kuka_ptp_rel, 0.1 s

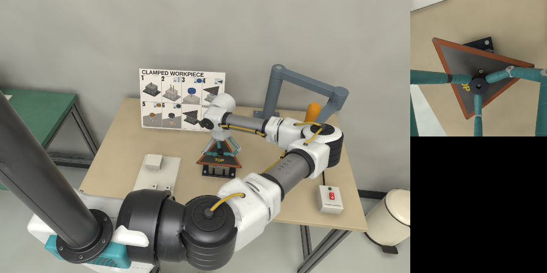R joints 82 47 -103 111 78 -75 111, 534 -198 88, 0 0 -100, 70 -71 0, 29, tips 0 -20 166, 18 11 166, -19 10 167. Torso joints 487. Base. Camera -166 -232 1016, 65 9 -75, 13 -99 -1

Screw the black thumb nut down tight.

PTP_REL {A1 -0.51, A2 -0.05, A3 0.58, A4 -0.08, A5 -0.23, A6 -0.46, A7 11.66}
GRIP(14.0)
